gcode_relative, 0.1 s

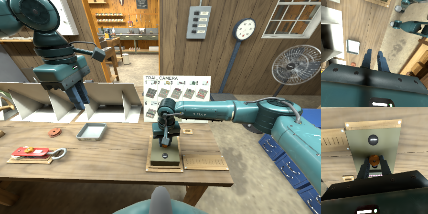R 438 -20 940, 0 1 -100, -16 99 1, 29. L 394 234 1204, 1 3 -100, -100 1 -1, 18. Base. Head 0 37. Camera 117 0 1399, 80 0 -61, 0 -100 0

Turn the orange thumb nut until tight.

T1 G91 G1 X0.0 Y0.0 Z0.0 A0.0 B0.1 C-11.9 S16.0
